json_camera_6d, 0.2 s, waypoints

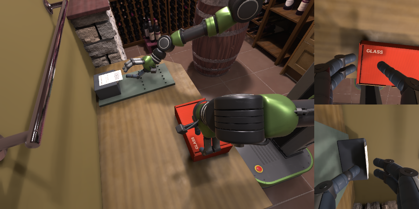R -148 -162 784, -90 40 -15, -13 -60 -79, 25, tips 0 -22 145, 12 21 147, -12 20 147. L 137 108 480, 9 62 78, -25 -75 62, 39, tips 0 29 145, 12 -28 146, -12 -27 146. Base. Camera 1410, -12 -61 -78
{"right": {"position": [-0.148, -0.162, 0.784], "rotation": [0.409, 0.690, -0.598, -0.134, -0.603, -0.787], "gripper": 0.025, "thumb": [0.000, -0.022, 0.145], "index": [0.012, 0.021, 0.147], "middle": [-0.012, 0.020, 0.147]}, "left": {"position": [0.137, 0.108, 0.480], "rotation": [-0.964, 0.252, -0.088, -0.251, -0.745, 0.618], "gripper": 0.039, "thumb": [0.000, 0.029, 0.145], "index": [0.012, -0.028, 0.146], "middle": [-0.012, -0.027, 0.146]}, "base": [0.000, 0.000, 0.000]}

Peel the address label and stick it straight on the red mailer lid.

{"right": {"position": [-0.170, -0.155, 0.783], "rotation": [0.408, 0.689, -0.599, -0.137, -0.602, -0.787], "gripper": 0.025, "thumb": [0.000, -0.022, 0.146], "index": [0.012, 0.020, 0.147], "middle": [-0.012, 0.021, 0.147]}, "left": {"position": [0.137, 0.108, 0.480], "rotation": [-0.964, 0.252, -0.087, -0.251, -0.745, 0.618], "gripper": 0.040, "thumb": [0.000, 0.029, 0.145], "index": [0.012, -0.028, 0.146], "middle": [-0.012, -0.028, 0.146]}, "base": [0.000, 0.000, 0.000]}
